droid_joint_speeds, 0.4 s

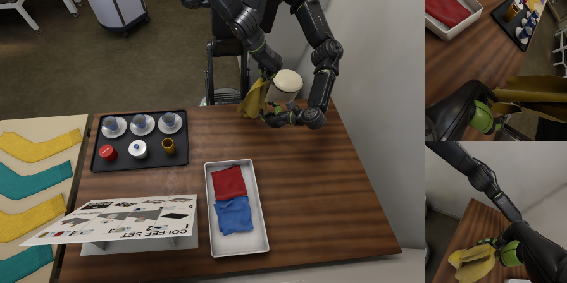R joints 141 13 -138 105 -15 25 142, 431 26 266, 1 0 -100, 31 95 0, 0, tips 6 45 122, 18 45 123, 6 45 63, -10 43 56, -22 41 51. L joints 72 17 -77 46 117 -99 8, 453 69 105, -93 -13 -34, -33 66 67, 19, tips 15 -23 124, 15 -70 125, 6 -43 75, -10 -40 66, -21 -39 60. Torso joints 391. Base. Camera 944 -220 802, -44 5 -90, 9 100 1

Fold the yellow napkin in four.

[0.00, 0.00, 0.00, 0.00, 0.00, 0.00, 0.00, 1.00, 0.000, 0.000, 0.000, 0.000, 0.000, 0.000, 0.000, 0.000, 0.000, 0.000, 0.000, 0.000, 0.000, 0.000, 0.000, -0.01, 0.01, 0.00, 0.03, -0.01, 0.01, 0.01, 0.80, 0.000, 0.000, 0.000, 0.000, 0.000, 0.000, 0.000, 0.000, 0.000, 0.000, 0.000, 0.000, 0.000, 0.000, 0.000, 0.000, 0.000, 0.000, 0.000]
